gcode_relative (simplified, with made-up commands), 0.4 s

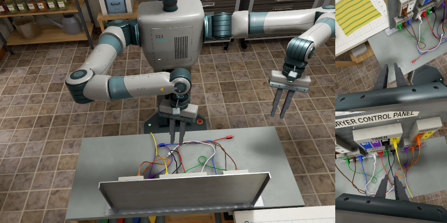R 600 -9 193, 24 -8 -97, -33 -94 0, 22. L 527 390 226, 29 -11 -95, -34 -94 0, 22. Base. Camera 1130 -25 1002, -64 -1 -77, 4 100 -5

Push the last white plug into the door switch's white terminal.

T1 G91 G1 X-43.1 Y-28.6 Z-57.2 A-3.2 B-6.9 C-13.3 S21.8
T2 G91 G1 X-0.3 Y0.1 Z0.1
